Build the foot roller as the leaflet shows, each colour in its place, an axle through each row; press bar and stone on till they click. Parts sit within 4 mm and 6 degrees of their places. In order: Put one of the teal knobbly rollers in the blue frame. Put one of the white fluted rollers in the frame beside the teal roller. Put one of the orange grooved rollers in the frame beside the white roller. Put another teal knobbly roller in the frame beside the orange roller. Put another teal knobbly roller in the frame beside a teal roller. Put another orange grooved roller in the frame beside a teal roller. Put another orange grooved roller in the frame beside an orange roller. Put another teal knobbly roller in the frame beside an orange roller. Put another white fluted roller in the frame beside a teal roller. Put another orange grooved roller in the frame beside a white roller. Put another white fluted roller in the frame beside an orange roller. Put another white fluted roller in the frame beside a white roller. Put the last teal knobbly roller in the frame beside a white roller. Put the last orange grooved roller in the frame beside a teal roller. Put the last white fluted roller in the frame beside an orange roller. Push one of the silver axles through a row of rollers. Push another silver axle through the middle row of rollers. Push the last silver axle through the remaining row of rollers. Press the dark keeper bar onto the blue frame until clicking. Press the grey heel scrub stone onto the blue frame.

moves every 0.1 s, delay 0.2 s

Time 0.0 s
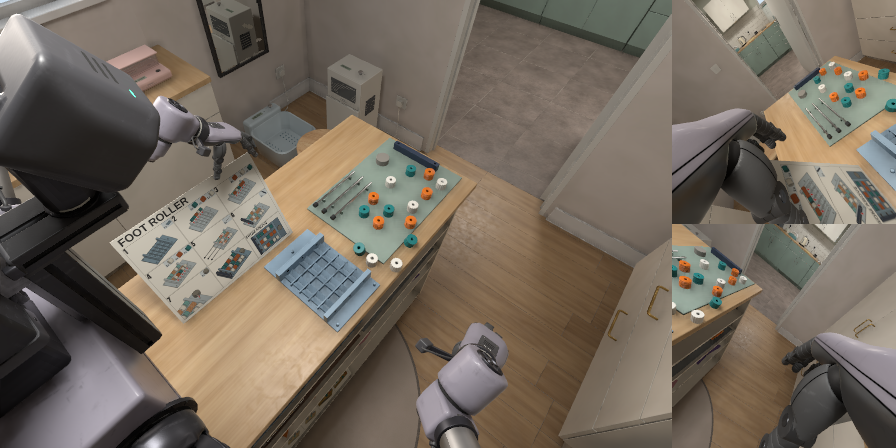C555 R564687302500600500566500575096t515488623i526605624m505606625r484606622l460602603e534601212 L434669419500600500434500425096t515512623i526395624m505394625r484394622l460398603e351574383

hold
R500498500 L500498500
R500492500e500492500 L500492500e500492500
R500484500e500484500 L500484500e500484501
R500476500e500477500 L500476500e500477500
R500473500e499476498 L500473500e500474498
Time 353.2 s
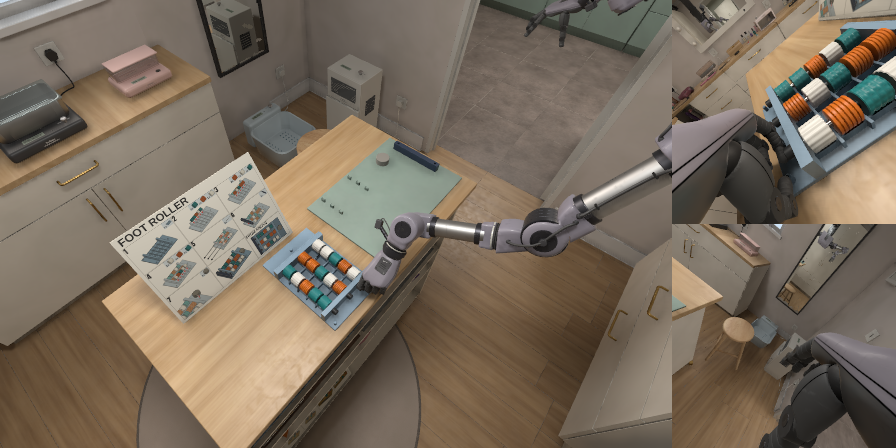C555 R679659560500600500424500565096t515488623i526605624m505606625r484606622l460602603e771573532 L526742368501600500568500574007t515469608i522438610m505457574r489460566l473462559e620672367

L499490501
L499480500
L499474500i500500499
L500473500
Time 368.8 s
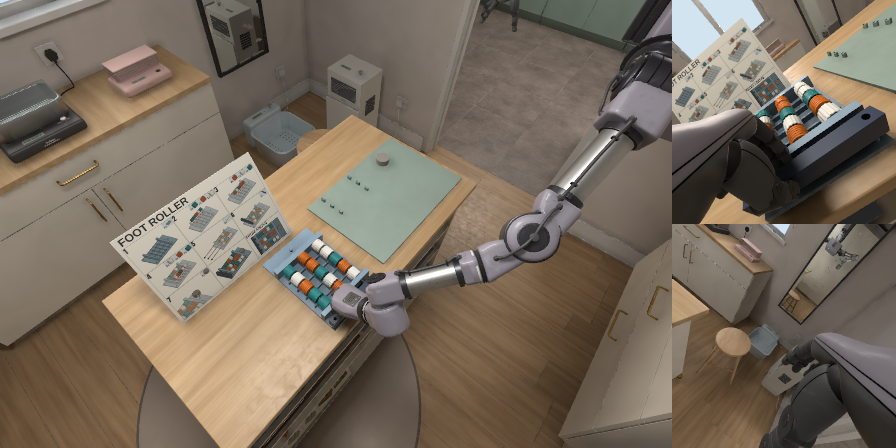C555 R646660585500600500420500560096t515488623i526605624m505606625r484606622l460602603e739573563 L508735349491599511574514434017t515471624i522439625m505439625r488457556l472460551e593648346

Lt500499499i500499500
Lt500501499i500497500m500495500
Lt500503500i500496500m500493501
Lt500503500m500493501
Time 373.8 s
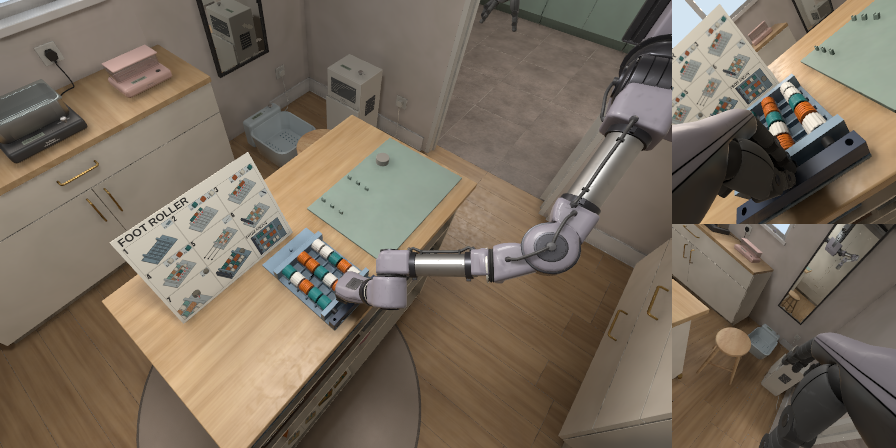C555 R646659585500600500420500560096t515488623i526605624m505606625r484606622l460602603e739573563 L513734355500600500575500433000t515458624i521448626m505450625r488459560l473461555e601647339

L500502500
L500504500
L500507500
L501508499t502481493i499510496m500507496r500500501
L502509500t505466482i498519491m500515490r500500499l500500499
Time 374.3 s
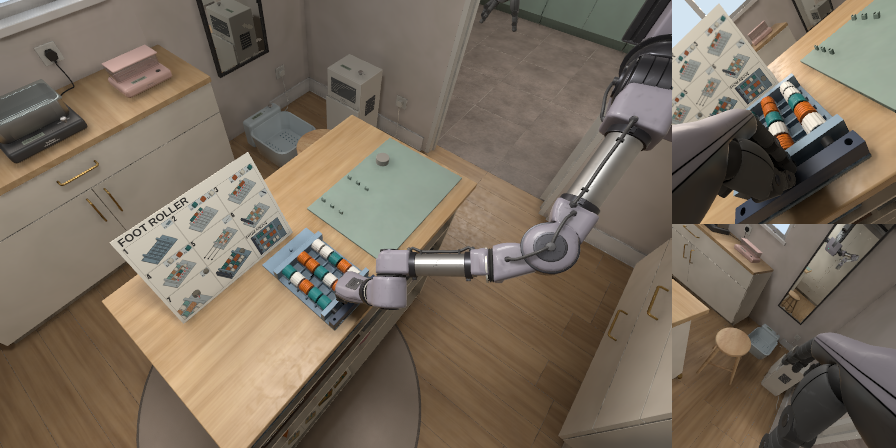C555 R646659585500600500420500560096t515488623i526605624m505606625r484606622l460602603e739573563 L512734355500600500575500433000t515458624i521448626m505451625r488459560l473461555e600648340

L502509500t506459473i498524487m500518487r500499498l500499498
Lt507460474m500517488
Lr500499497l500499498
Lt508461475l500499498
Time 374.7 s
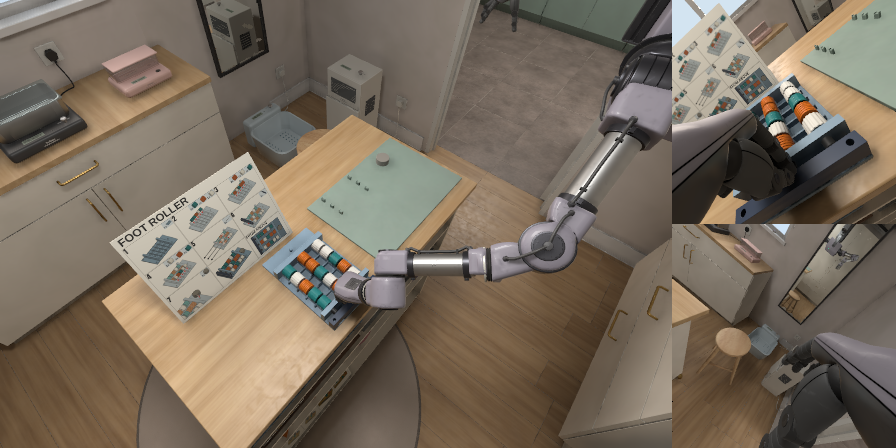C555 R646660585500600500420500560096t515488623i526605624m505606625r484606622l460602603e739573563 L512734355500600501575501433000t514455623i521450625m505453623r488458559l472461554e600648341

Lt507465479i498519490m500514491
Lt507466481i499518491m500513492l500500499
L502500500t506472484i499514493m500508494r500500501l500501500
L503497499t502497497i501494500m500489501r500501504l500502503
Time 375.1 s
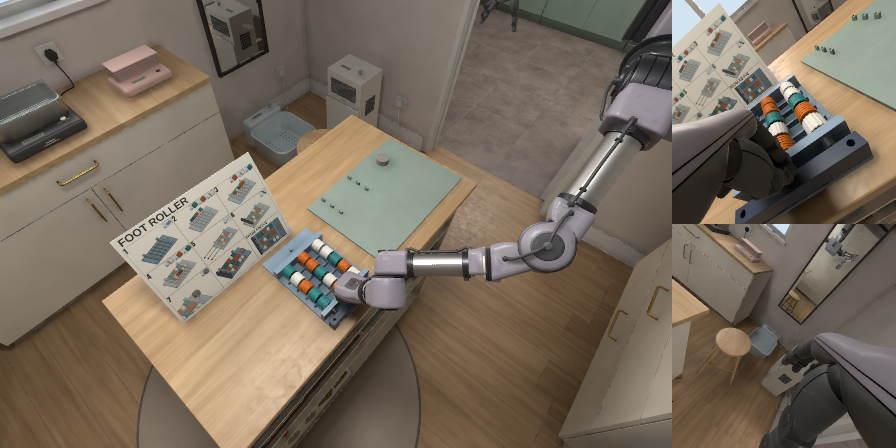C555 R646660585500600500420500560096t515488623i526605624m505606625r484606622l460602603e739573563 L512734355500600501575501433000t514455623i521451625m505454623r488457557l472460551e600648341

L503492504499501500500t501528503i503473502m500467503r500501505l500501505
L505484511499502500500t500536503i503464500m500464502r500501505l500500506
L509483525500504500500t500536502i503472499m500473501r500501505l500501505
L515490539500506500500m500487499r500501504
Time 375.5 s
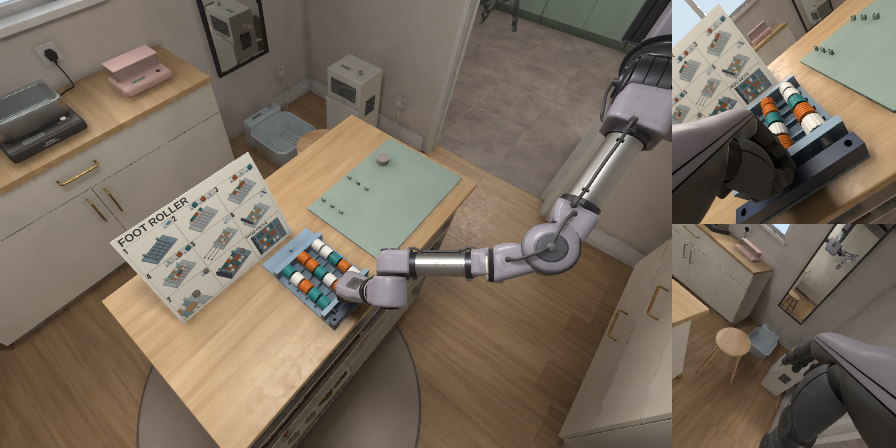C555 R646659585500600500420500560096t515488623i526605624m505606625r484606622l460602603e739573562 L513732356500600500574500433019t515466624i522433627m505432626r488458561l473461555e601645337

L519498550500507500500r500501503l500501502
L522501557500508500500m500498500
L523500562501509500500
L523500562501510500500
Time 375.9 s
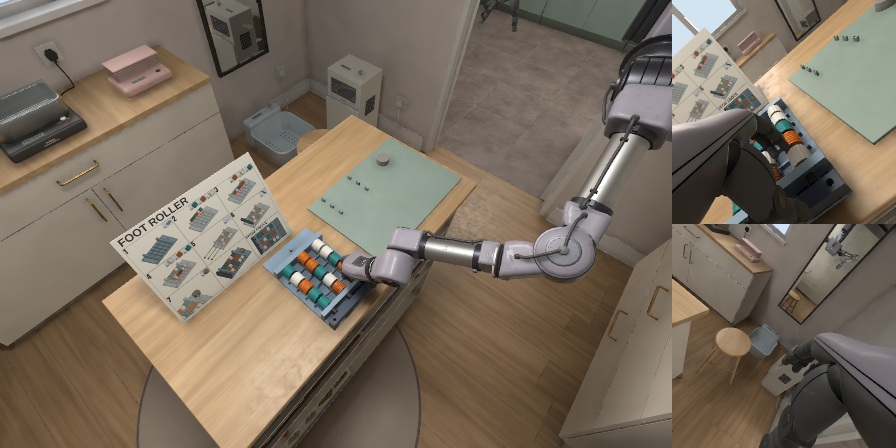C555 R646659585500600500420500560096t515488623i526605624m505606625r484606622l460602603e739573562 L519728373500600499568499427065t515493625i524413625m505413625r489460566l473462559e606647335

L523500562500510500500
L524501563500509500500
L524501564500509499500
L523500564501510499500
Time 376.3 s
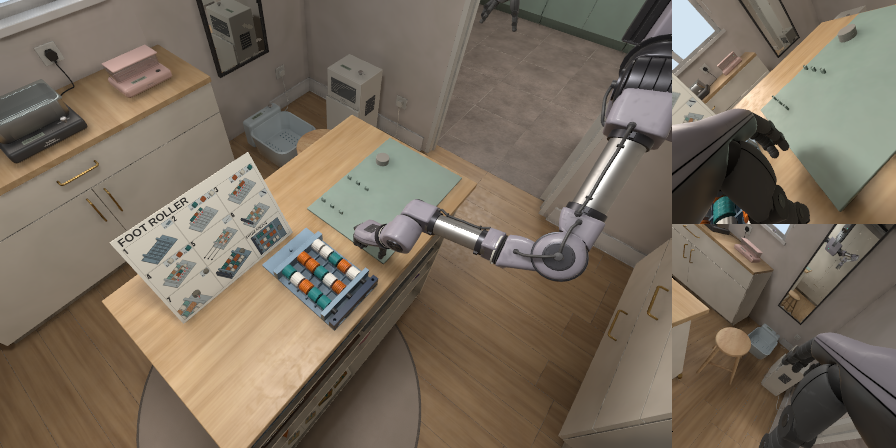C555 R646659585500600500420500560096t515488623i526605624m505606625r484606622l460602603e739573562 L529728399500600499557499418066t515494624i524412625m505412625r489460566l473462560e613661345

L523500564501510500500
L524500563500509500500
L524501564500509500500
L522500562500509500500
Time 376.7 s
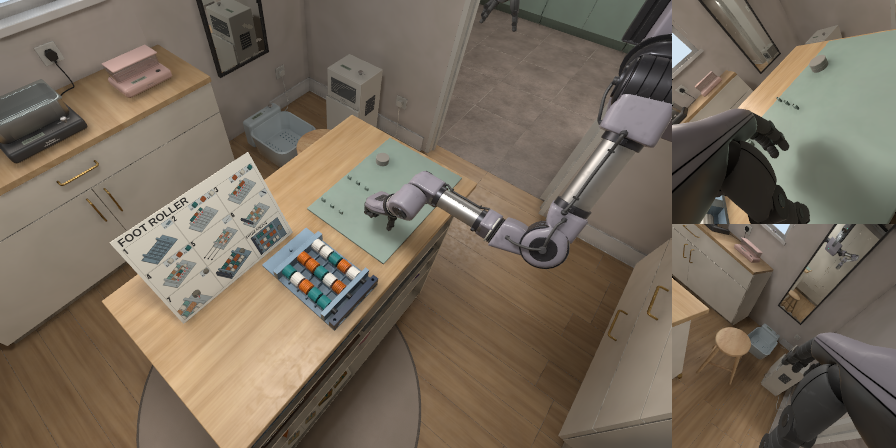C555 R646660585500600500420500560096t515488623i526605624m505606625r484606622l460602603e739573562 L539729425500600500546500411066t515494624i524412625m505412625r489460566l473462560e619676367

L522500560500509500500
L522501558500509500500
L519502551500508500500
L517502546500507500500
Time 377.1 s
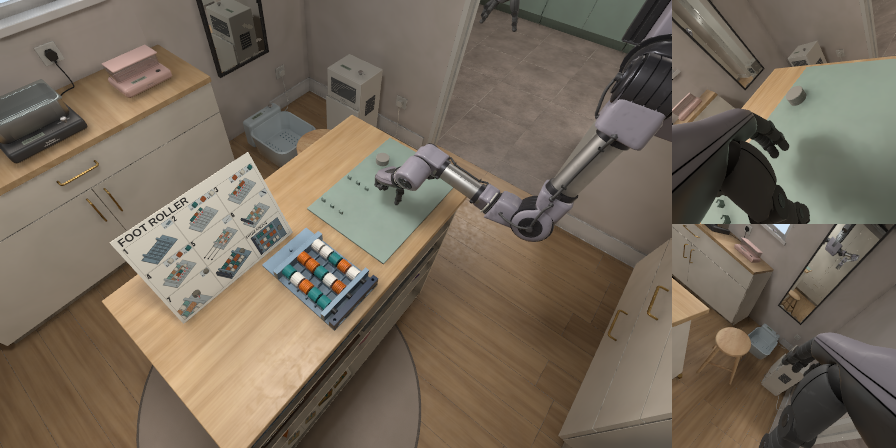C555 R646659585500600500420500560096t515488623i526605624m505606625r484606622l460602603e739573563 L548729451500600500534500406066t515494624i524412625m505412625r489460566l473462560e625683392

L515502540500506499500
L512502533500505500500
L509501523500504500500
L505501511
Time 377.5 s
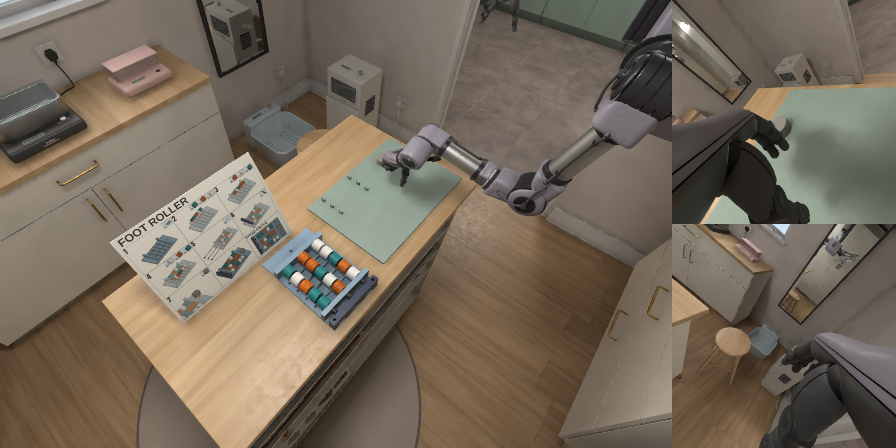C555 R646659585500600500420500560096t515488623i526605624m505606625r484606622l460602603e739573562 L555730469500600499525499403066t515494624i524412625m505412625r489460566l473462560e629683409

L501500502
hold
hold
B503502495
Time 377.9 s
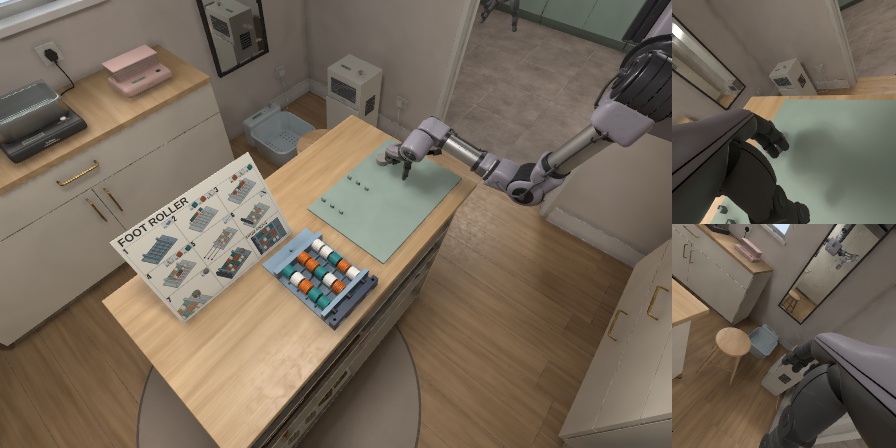C555 R646659585500600500420500560096t515488623i526605624m505606625r484606622l460602603e739573563 L556730474500600499522499402066t515494624i524412625m505412625r489460566l473462560e630682412

B513509481
B525517462
B534523449
B536524446
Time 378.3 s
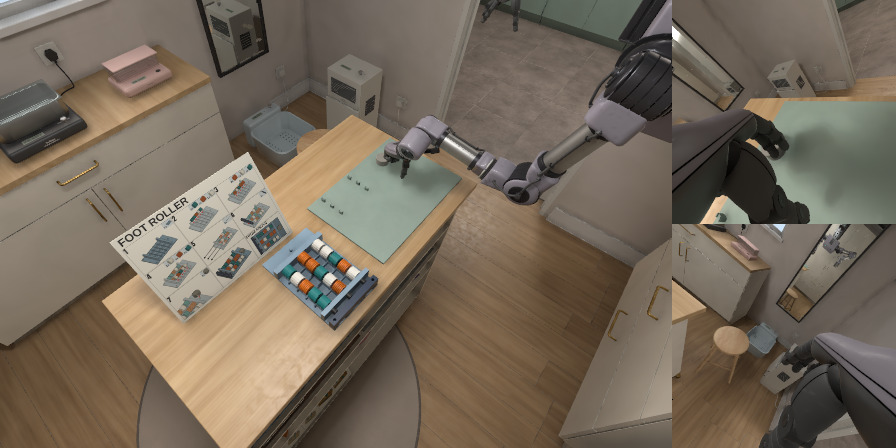C555 R649660588500600500424500565096t515488623i526605624m505606625r484606622l460602603e740573560 L552730483500600499515499401066t515494624i524412625m505412625r489460566l473462560e623682415

B530521455
B519513471
hold
hold
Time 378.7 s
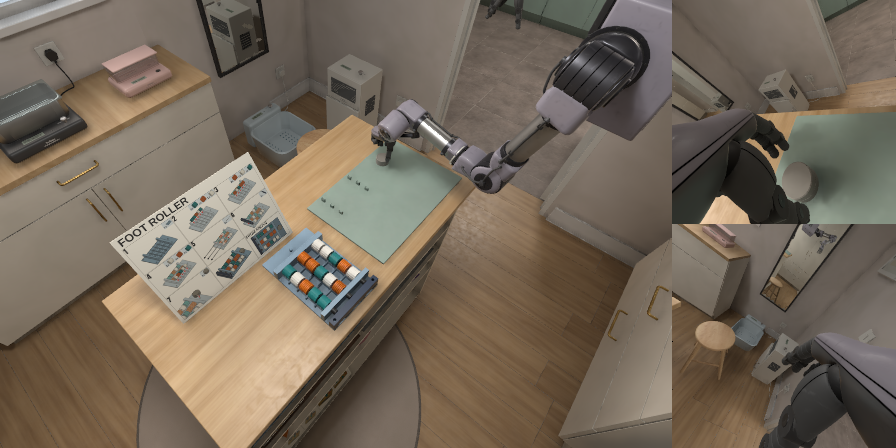C555 R653659591500600500432500573096t515488623i526605624m505606625r484606622l460602603e741573553 L544730498500600499504499400066t515494624i524412625m505412625r489460566l473462560e606682424

hold
hold
hold
hold
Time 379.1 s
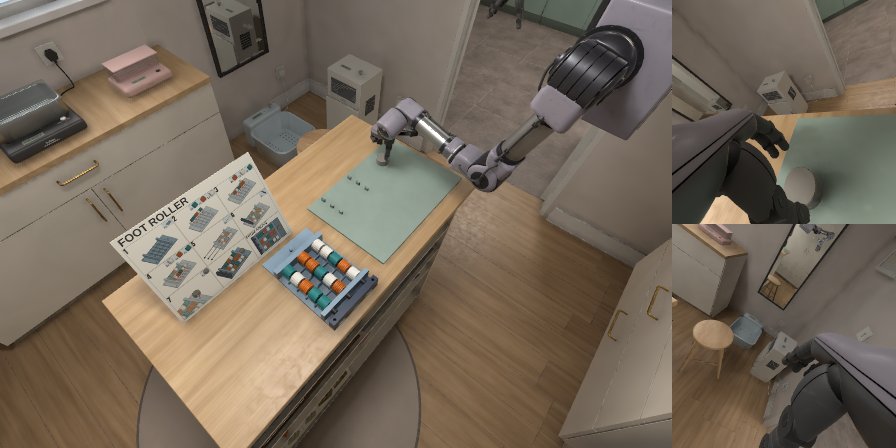C555 R653659591500600500432500573096t515488623i526605624m505606625r484606622l460602603e741573553 L545730498500600499504499400066t515494624i524412625m505412625r489460566l473462560e606682424

L499508500
L497516500
L497520500
L498517500
L500515500
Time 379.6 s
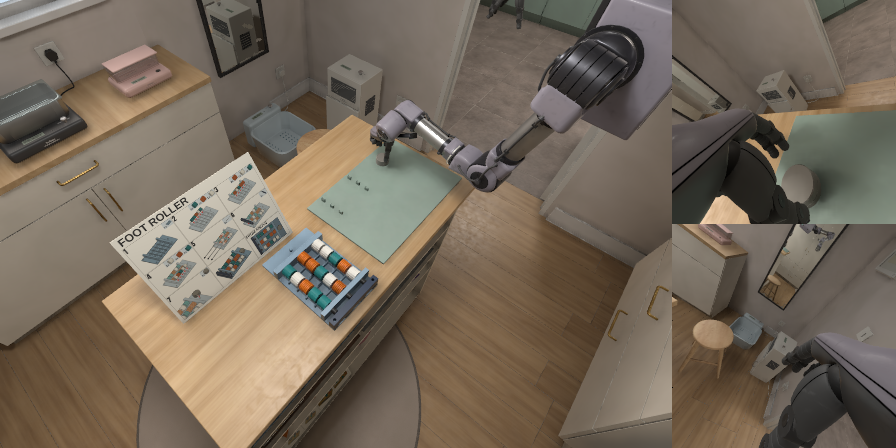C555 R653659591500600500432500573096t515488623i526605624m505606625r484606622l460602603e741573553 L544734498500600499504499400066t515494624i524412625m505412625r489460566l473462560e605682424

L500512500
L500507500
L500503500
L500500500501500500500
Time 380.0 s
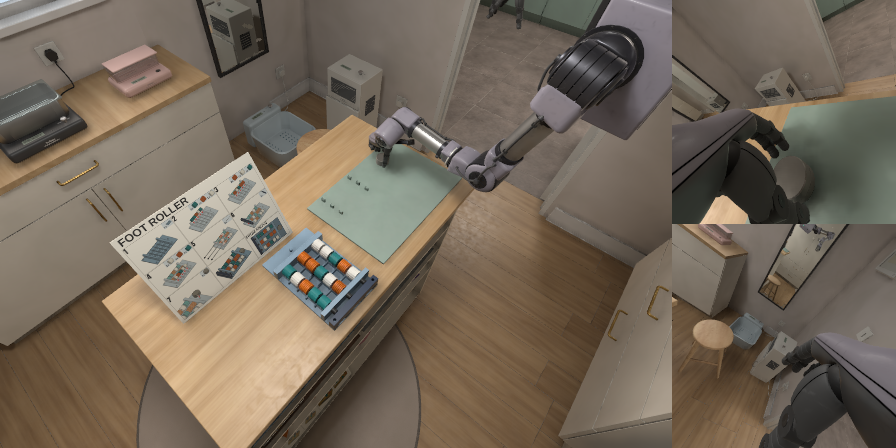C555 R653659591500600500432500573096t515488623i526605624m505606625r484606622l460602603e741573553 L544740498500600499504499400066t515494624i524412625m505412625r489460566l473462560e604682424

hold
L500500500
Lt500498500i500503500m500502500
Lt500495500i499507500m500505500
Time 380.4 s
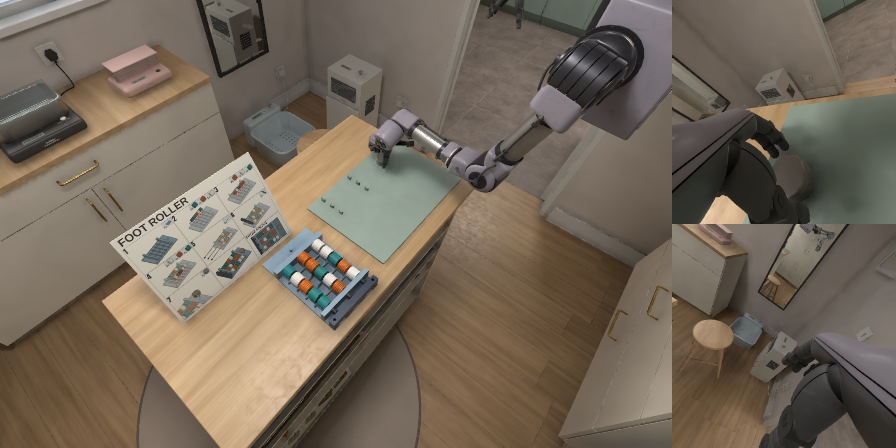C555 R653659591500600500432500573096t515488623i526605624m505606625r484606622l460602603e741573553 L544740498500600500504500400066t515494624i524412625m505412625r489460566l473462560e604682424

Lt500491500i499509500m500508500
Lt500489500i499510500m500510500
Lt500489500m500511500
Lt500496500i500505500m500505500
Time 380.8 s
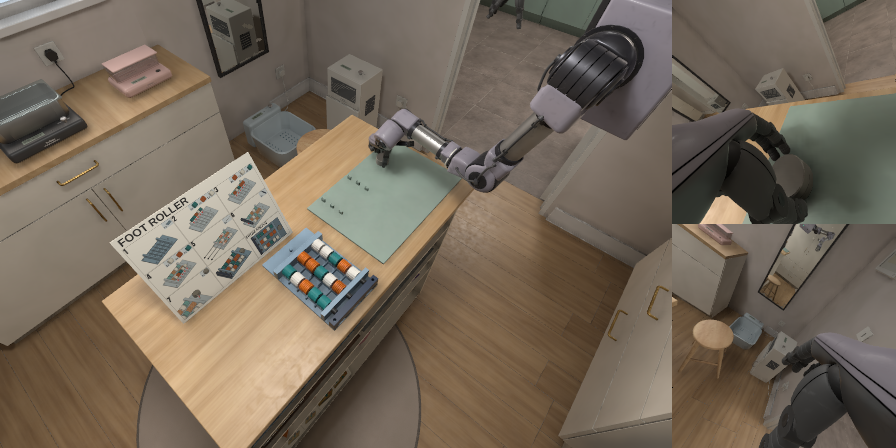C555 R653659591500600500432500573096t515488623i526605624m505606625r484606622l460602603e741573553 L544740498500600500504500400050t515486625i523422625m505421625r489460566l473462560e604682424

Lt500501500i500500501m500501500
Lt501490498i500505499m500504498r500500499l500500499
Lt502478495i499510498m500510497r500500497l500500497
Lt502471493i499514497m500513496
Lr500500497l500500497
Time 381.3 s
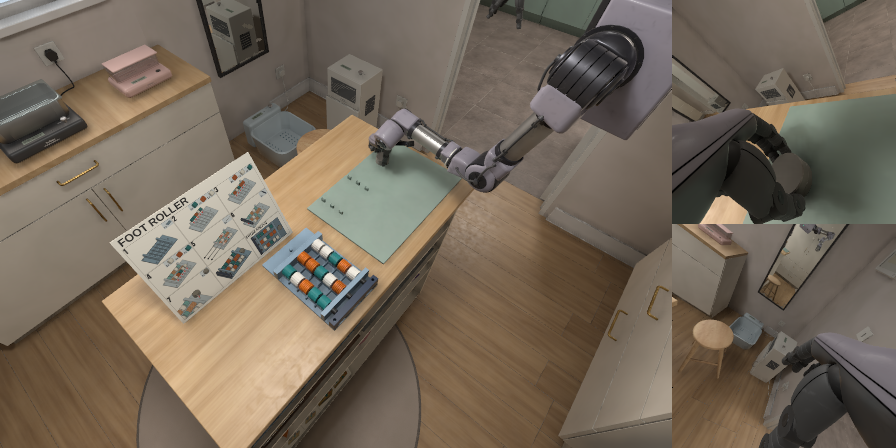C555 R653659591500600500432500573096t515488623i526605624m505606625r484606622l460602603e741573553 L544740498500600500504500400043t515483624i523424625m505425625r489460565l473462558e604682424

Lt502472493i499516497m500515496r500500497l500500498
Ll500500498
Lr500500497l500500498
hold
L499498499500499500500t503471492r500499497l500499498
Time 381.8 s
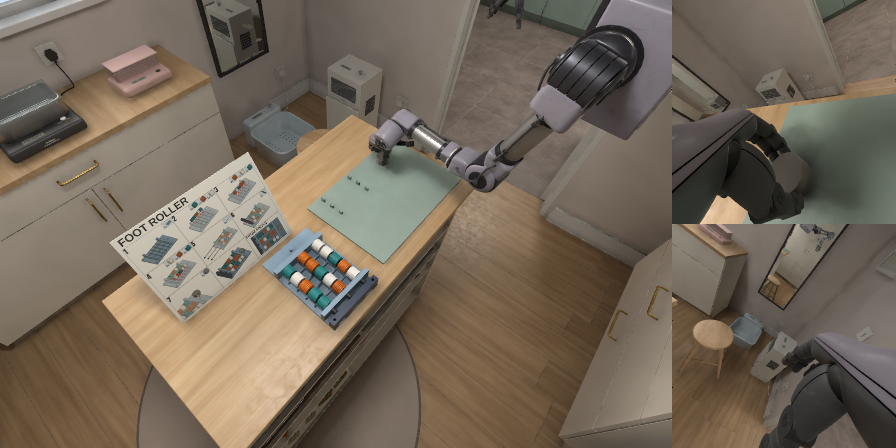C555 R653659591500600500432500573096t515488623i526605624m505606625r484606622l460602603e741573553 L544740498500600500504500400042t514482624i523425625m505426625r489460561l473462555e604682424

L495490493500495500500
L489481486500490500500
L480478476500483500500r500499498l500499498
L473479468500478500500
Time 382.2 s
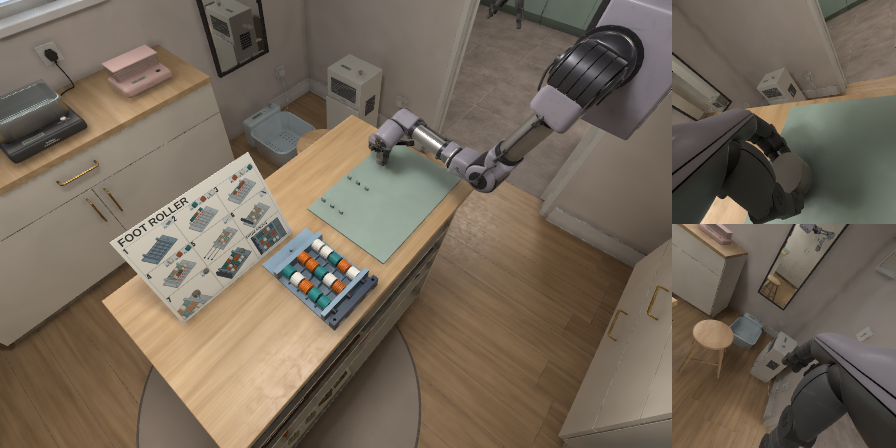C555 R653659592500600500432500573096t515488623i526605624m505606625r484606622l460602603e741573553 L543737496500600500509500400042t515482624i523425625m505425625r488459557l473461553e605683421

L468484460500474500500
L465487456500472500500
L463492454500471500500
L462496453500471501500
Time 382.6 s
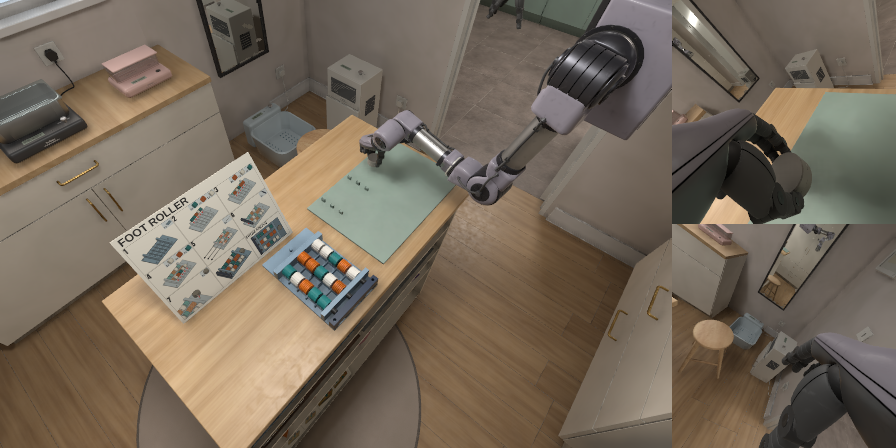C555 R653659591500600500432500573096t515488623i526605624m505606625r484606622l460602603e741573553 L531730482500600500541500409042t515482624i523425625m505425625r488458556l472461551e602684408

L461499453500471501500
L462500454500471500500
L462500454499471500500
L463500453499471500500
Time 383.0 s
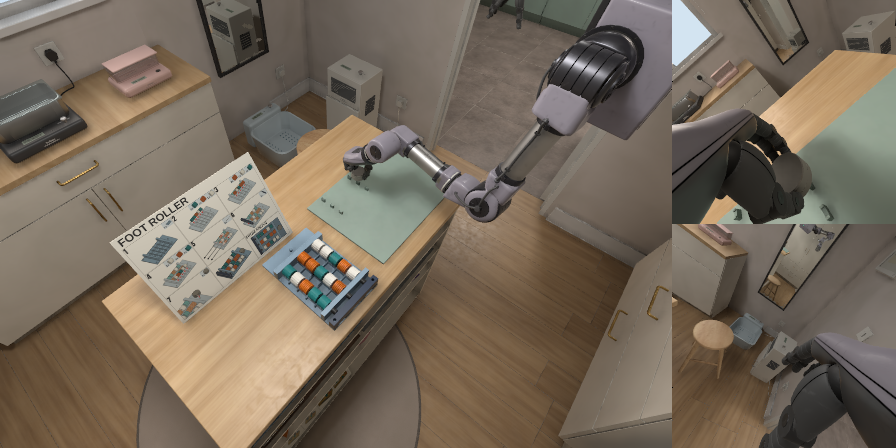C555 R653659591500600500432500573096t515488623i526605624m505606625r484606622l460602603e741573553 L516728463500600501574501433042t515482624i523425625m505425625r488458556l472461551e596681394

L463500453500471501500
L462501453500471501500
L462501453499471500500
L462500454499470500500
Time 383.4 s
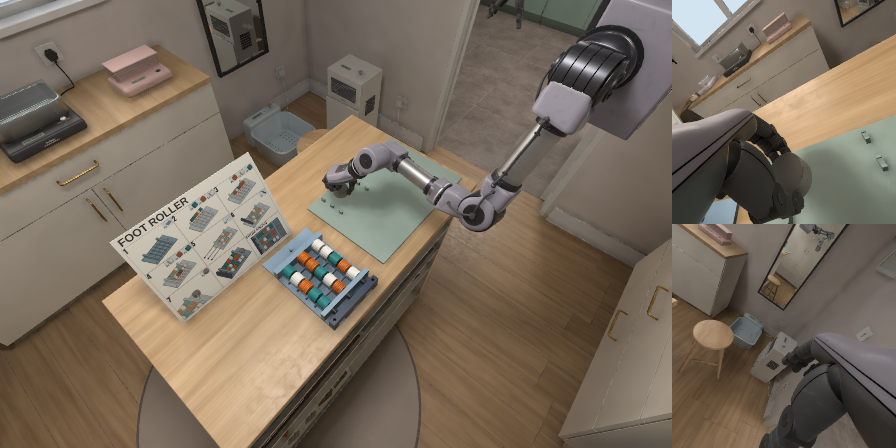C555 R653659591500600500432500573096t515488623i526605624m505606625r484606622l460602603e741573553 L500728443500600501595501469042t515482624i523425625m505425625r488458556l472461551e588677385

L461500452499470500500
L462500454499471501500
L464500455499472500500
L465500457500473500500
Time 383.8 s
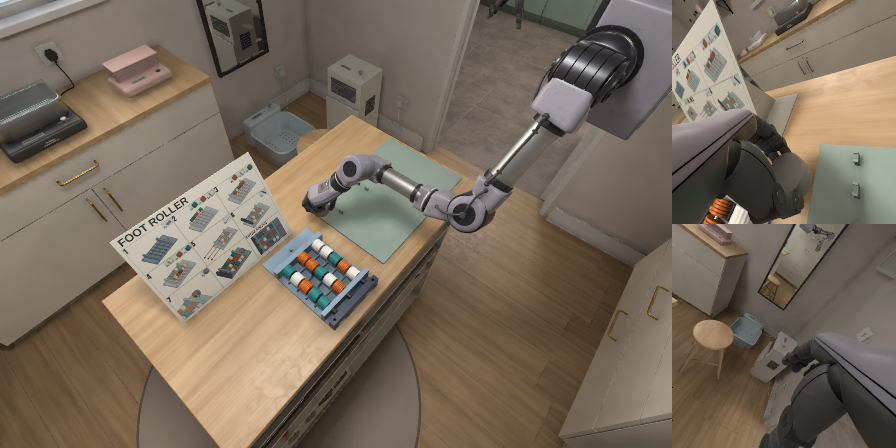C555 R653659591500600500432500573096t515488623i526605624m505606625r484606622l460602603e741573553 L484728424500600501600500510042t515482624i523425625m505425625r488458556l472461551e578672383

L468500461500475500500
L473501466499479500500t504472493r500499500l500499500
L478505473499483500500
L483507480499487500500
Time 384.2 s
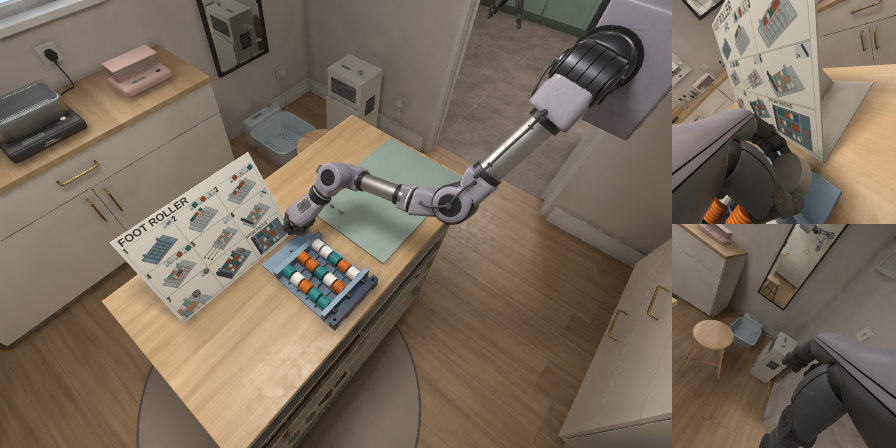C555 R653659591500600500432500573096t515488623i526605624m505606625r484606622l460602603e741573553 L471728407499600501589500545042t515482624i523425625m505425625r488458556l472461551e568667388

L492506490499493500500
L498503497
hold
hold
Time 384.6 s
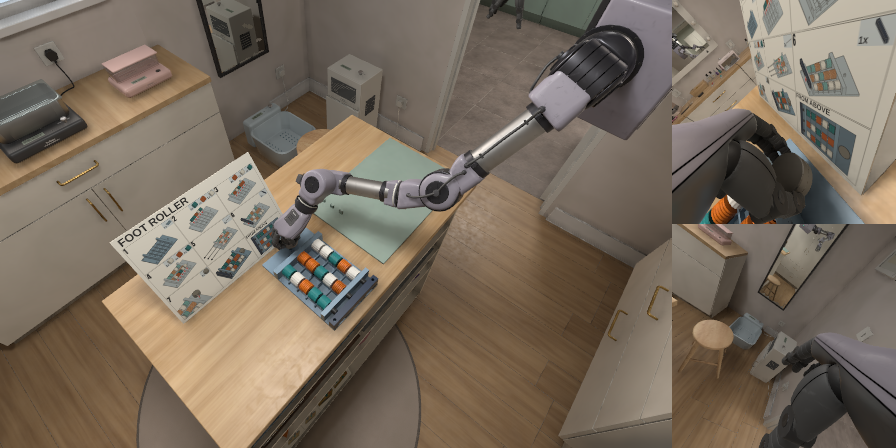C555 R653659591500600500432500573096t515488623i526605624m505606625r484606622l460602603e741573553 L465729400499600500581500558042t516482624i523425625m505426625r488457556l472460551e563665393

L500503499
L500507498
L500511499
L500513500
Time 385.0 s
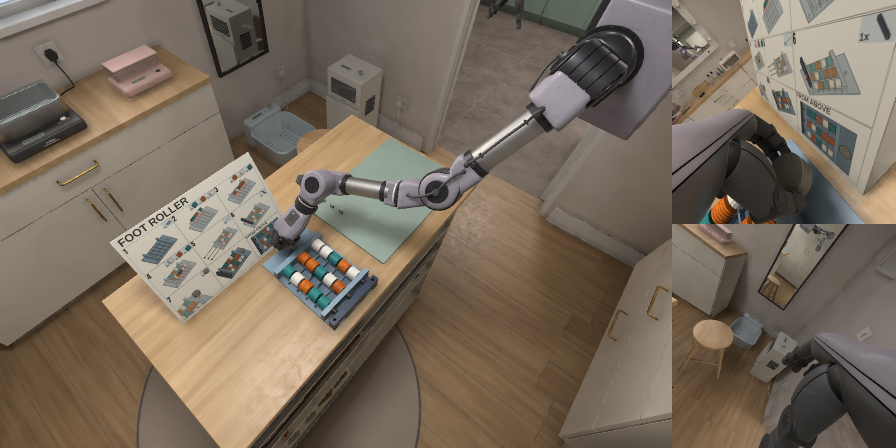C555 R653659591500600500432500573096t515488623i526605624m505606625r484606622l460602603e741573553 L465730399499600500581501558042t516482624i523425625m505426625r488457556l472460551e563665394

L500512500
L500511499
L501510499
L500508500
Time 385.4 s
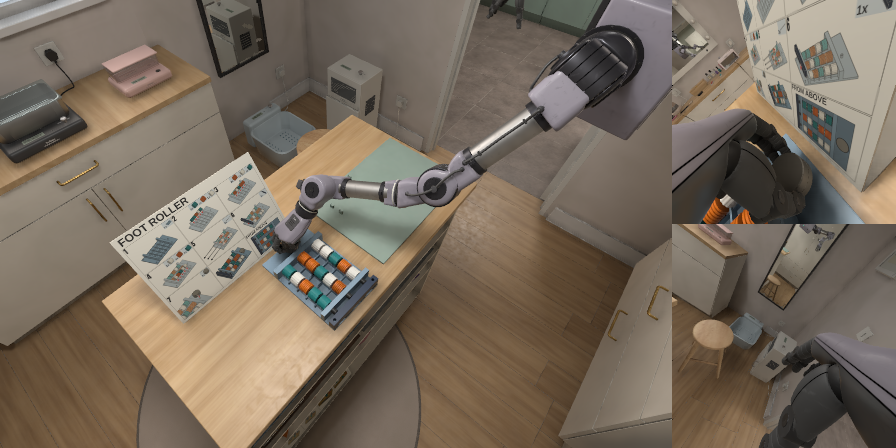C555 R653659591500600500432500573096t515488623i526605624m505606625r484606622l460602603e741573553 L465735399499600500581500558042t516482624i523425625m505426625r488457556l472460551e563665397

L500506501
L500506500
Lt502471493
hold
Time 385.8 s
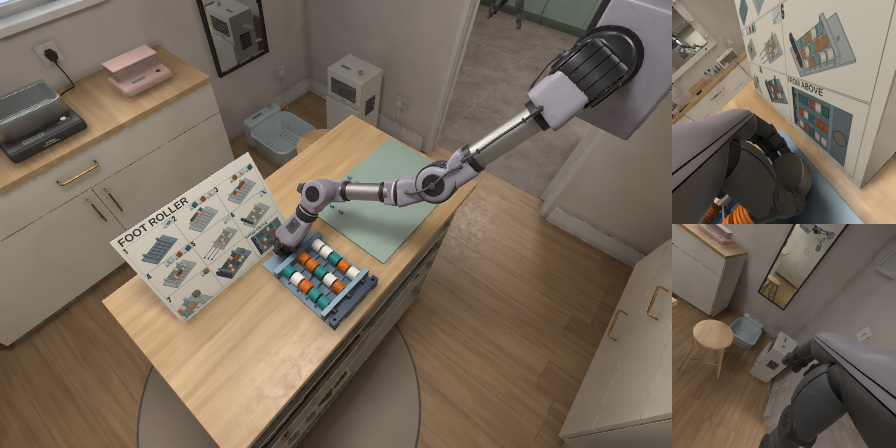C555 R653659591500600500432500573096t515488623i526605624m505606625r484606622l460602603e741573553 L465738399499600500581501558042t516482624i523425625m505426625r488457556l472460551e562665399

hold
L500501500
L500503500
L500505501
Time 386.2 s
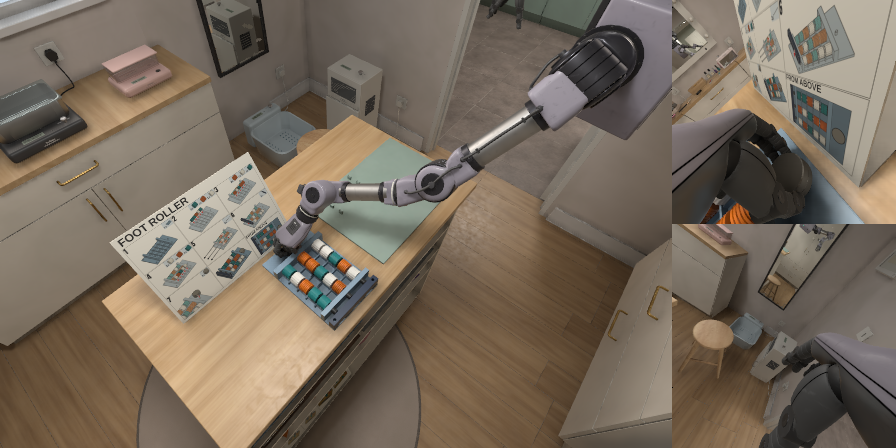C555 R653659591500600500432500573096t515488623i526605624m505606625r484606622l460602603e741573553 L465739399499600500581501558042t515482625i523425625m505426625r488457556l472460551e562664400

L500507500
L501509500
L502509500
L503509501
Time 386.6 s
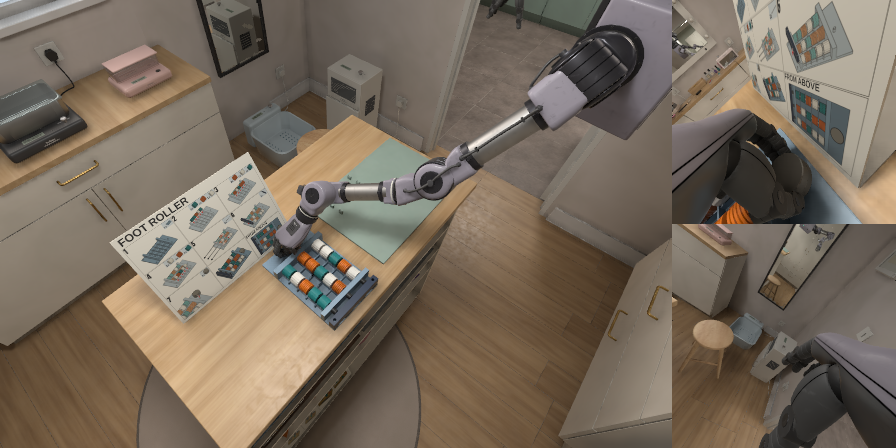C555 R653659591500600500432500573096t515488623i526605624m505606625r484606622l460602603e741573553 L464740399499600500581501558042t514483625i523426625m505427625r488457556l472460551e561664402

hold
hold
L502498501
L503497501
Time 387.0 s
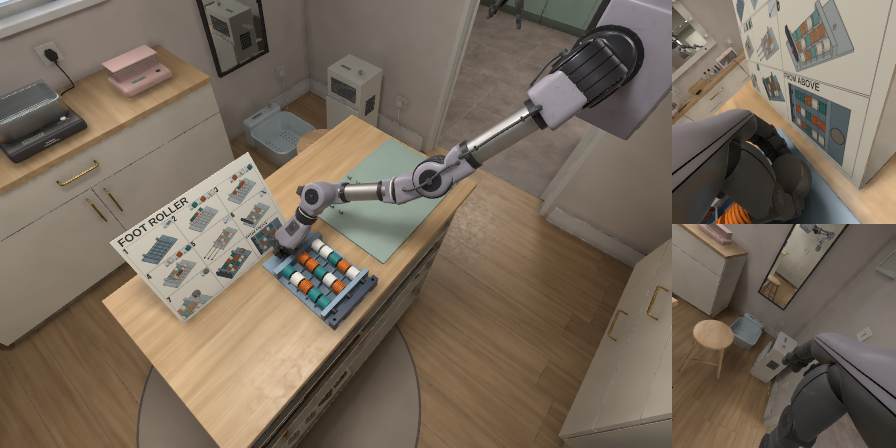C555 R653660591500600500432500573096t515488623i526605624m505606625r484606622l460602603e741573553 L464741399499600500581501558042t514484625i523427625m505427624r488457556l472460551e561664402

L502498501
L501498500
hold
hold
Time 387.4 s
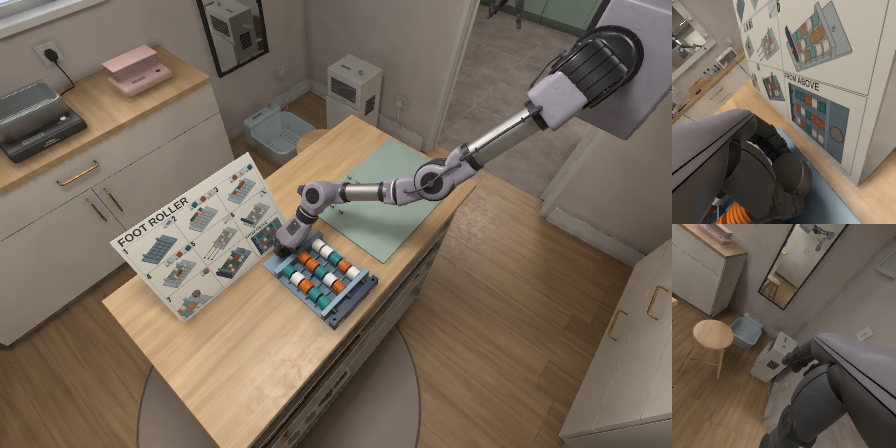C555 R653659591500600500432500573096t515488623i526605624m505606625r484606622l460602603e741573553 L465740399499600500581500558042t514483625i523426625m505426625r488457556l472460551e562665400

Lt502478495i499511498m500511497
L499499499t501492499i500504499m500504499
Lt500501500i500499500m500499500
hold
Li500499500m500499500
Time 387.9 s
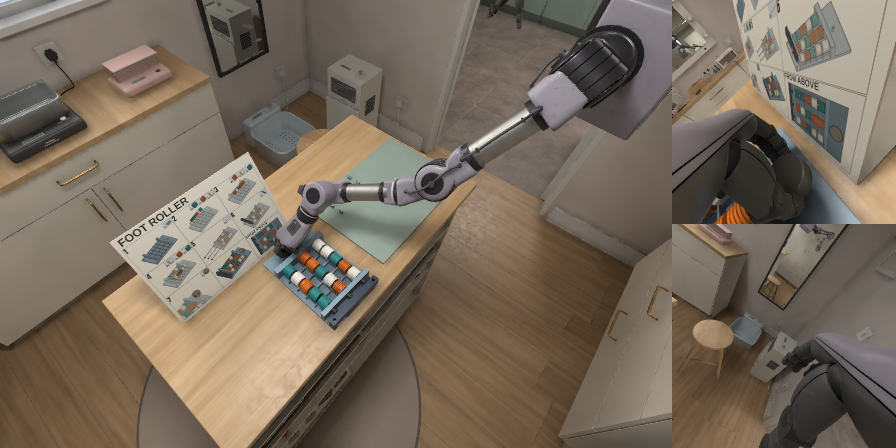C555 R653659592500600500432500573096t515488623i526605624m505606625r484606622l460602603e741573553 L465740399499600500581501558044t514484625i523426625m505426625r488457556l472460551e562664400

L500500500t500499500i500499500m500499500
Lt500502500i500497500m500497500
Lt500505500i501494500m500494500r500501503l500501502
Lt501508499i501491500m500491500r500501505l500501504
Lt501507499i501491500m500491499r500501505l500501504
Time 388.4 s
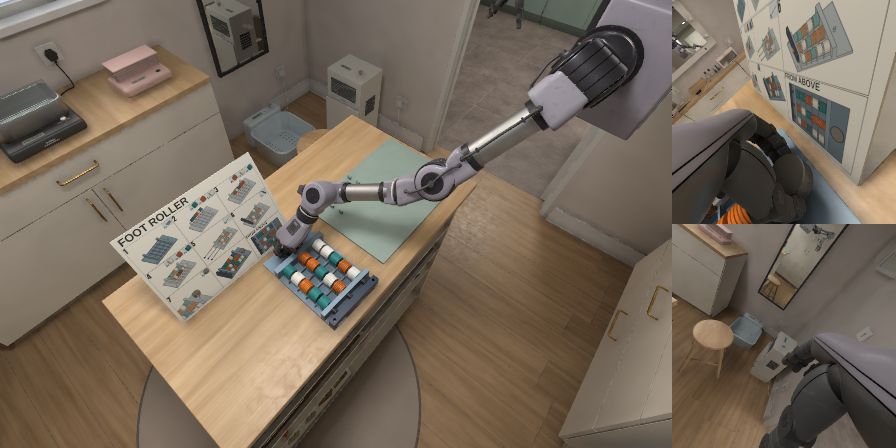C555 R653659591500600500432500573096t515488623i526605624m505606625r484606622l460602603e741573553 L465740399499600500581501558051t514488625i523421625m505422626r488457556l472460551e562664400

Lt501504500m500494500r500501506l500501505
Li500498500m500497500r500501505l500501504
Lr500501504l500501503
Lt500499500l500501502
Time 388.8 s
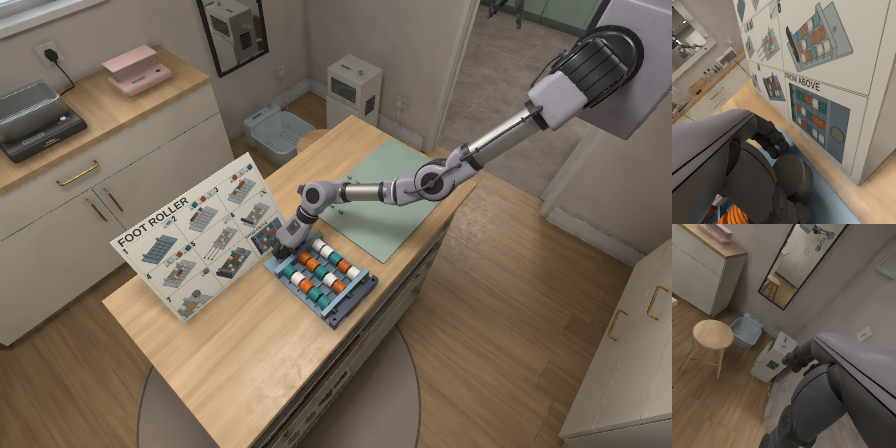C555 R653659591500600500432500573096t515488623i526605624m505606625r484606622l460602603e741573553 L465740399499600500581501558067t515494624i524413625m505413625r489459564l473462557e562664400

L500498500
L500487500
L500475499
L503466495
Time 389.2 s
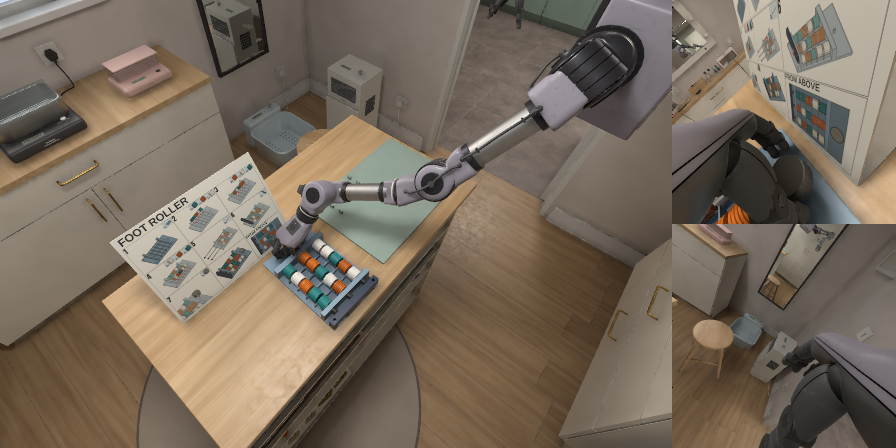C555 R653659592500600500432500573096t515488623i526605624m505606625r484606622l460602603e741573553 L465738399499600500581501558066t515494624i524413625m505413625r489460566l473462559e563665399

L507463492
L511465488
L512468486
L513474486
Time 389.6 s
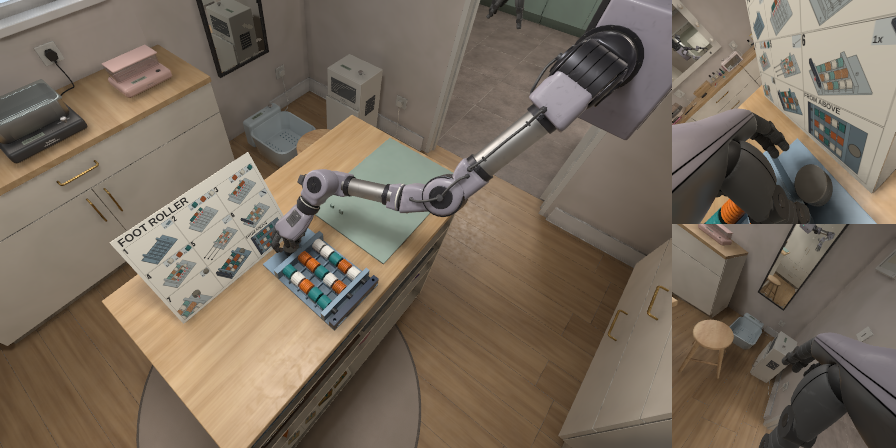C555 R653659591500600500432500573096t515488623i526605624m505606625r484606622l460602603e741573553 L467723396499600500581501558066t515493624i524413625m505413625r489460566l473462559e566664384

L511480489
L507488493
hold
hold
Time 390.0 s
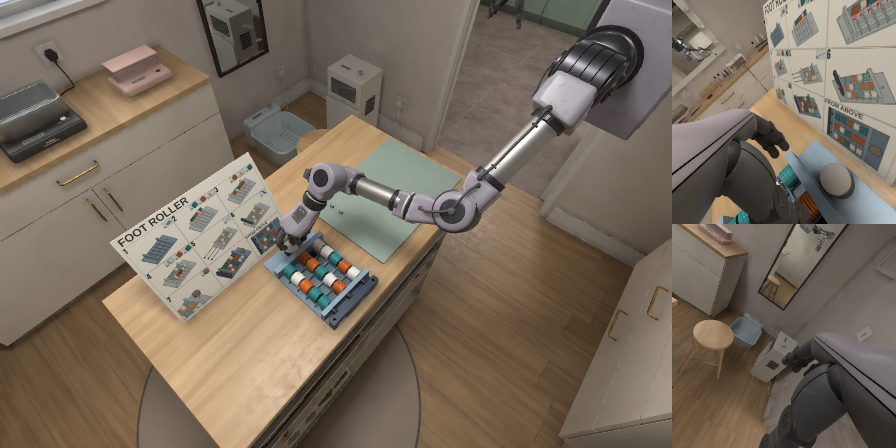C555 R653659591500600500432500573096t515488623i526605624m505606625r484606622l460602603e741573553 L472715392499600500581501558066t515493624i524413625m505413625r489460566l473462559e567659371

hold
L500500500
hold
hold
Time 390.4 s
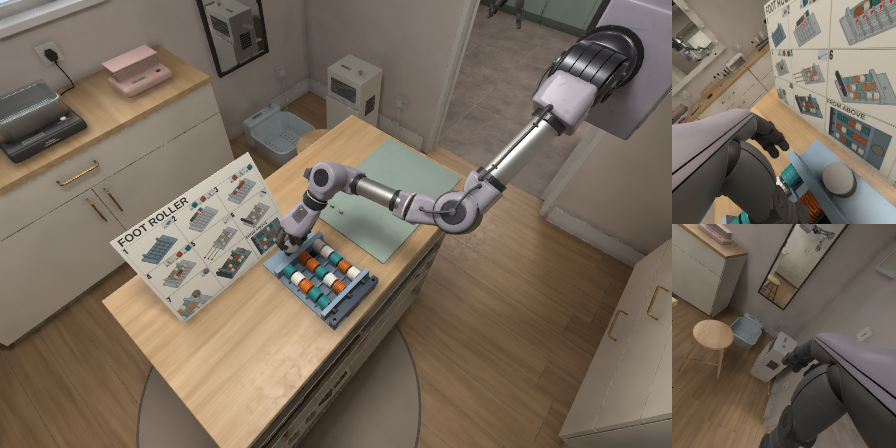C555 R653659591500600500432500573096t515488623i526605624m505606625r484606622l460602603e741573553 L472715391499600500581501558066t515493624i524413625m505413625r489460566l473462559e567659371

hold
hold
hold
hold
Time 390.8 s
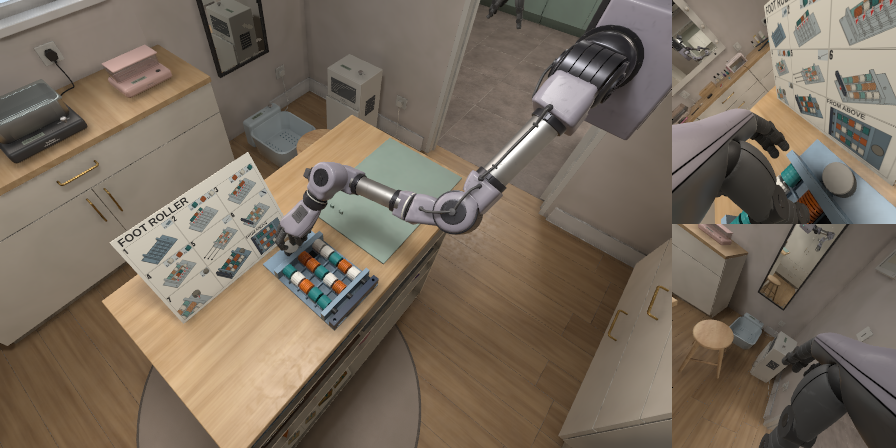C555 R653659591500600500432500573096t515488623i526605624m505606625r484606622l460602603e741573553 L472715392499600500581501558066t515493624i524413625m505413625r489460566l473462559e567659371

done
